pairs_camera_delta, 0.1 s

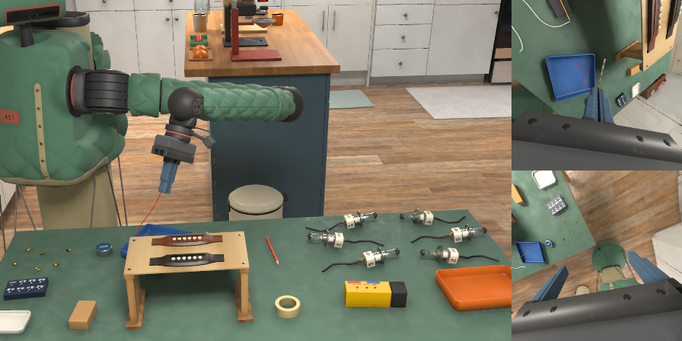R -669 -153 1384, 0 90 43, -99 -5 9, 110. L -219 42 1461, -24 97 -4, -48 -15 -86, 1. Camera 834, 0 -90 -43

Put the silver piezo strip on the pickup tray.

R: position x=+0 y=+0 z=+0 rotation rx=-0.1 ry=+0.0 rz=+0.0 | L: position x=-6 y=+37 z=+27 grip=-1
